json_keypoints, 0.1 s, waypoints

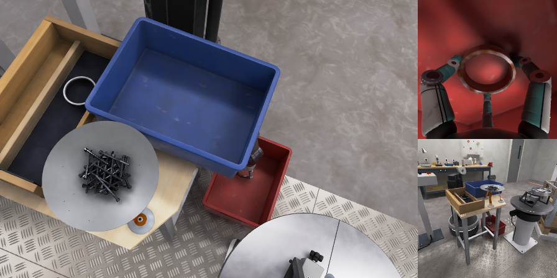R 437 148 21, 0 -1 -100, 50 86 -1, 81, tips 0 -49 123, 40 23 123, -40 23 123. Camera 753 -310 1647, -30 20 -93, 40 91 7
{"arm": {"points": [437.1, 149.0, 141.2, 411.9, 104.2, 21.7, 462.4, 191.3, 20.8], "thumb": [0.0, -48.5, 123.4], "index": [40.4, 23.3, 122.9], "middle": [-39.9, 23.0, 122.9]}}

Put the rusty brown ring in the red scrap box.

{"arm": {"points": [437.6, 148.7, 141.7, 410.3, 101.5, 22.0, 464.3, 194.8, 21.4], "thumb": [0.0, -53.0, 123.2], "index": [43.9, 25.6, 123.0], "middle": [-43.7, 25.5, 123.2]}}
